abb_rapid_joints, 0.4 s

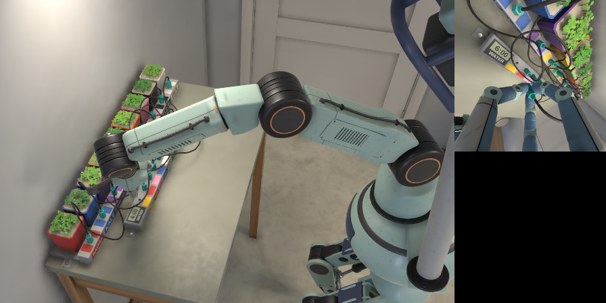R joints -23 45 56 -33 76 105, 614 139 980, 13 -46 -88, 27 -84 48, 7, tips 0 -12 145, 10 6 145, -10 6 145. Torso joints 250. Base. Camera 214 810 1909, 16 -65 -74, -97 -23 0
MoveAbsJ [-23.4,45.4,56.2,-33.0,76.3,105.5], vmax, fine, tool0;
g_MoveTo 7.4;
Set_thumb [0.0,-12.3,144.6];
Set_index [9.8,5.7,145.4];
Set_middle [-9.9,5.8,145.3];
Set_torso [249.7];
Set_base [0.0,0.0,0.0];

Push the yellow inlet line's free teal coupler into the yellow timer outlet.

MoveAbsJ [-23.4,48.0,57.0,-35.2,73.6,107.4], vmax, fine, tool0;
g_MoveTo 26.2;
Set_thumb [0.0,11.2,129.1];
Set_index [-23.7,-11.4,114.8];
Set_middle [23.6,-11.3,115.7];
Set_base [-0.1,0.0,0.0];
